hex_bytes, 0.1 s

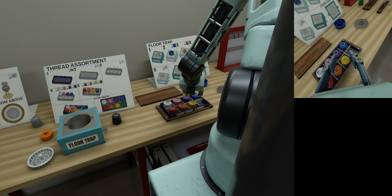R 192 430 720, 22 74 63, 94 1 -33, 50. Base. Camera 1339, -4 52 85, 100 8 0

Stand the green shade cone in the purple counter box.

800800800800800800A398027F0800
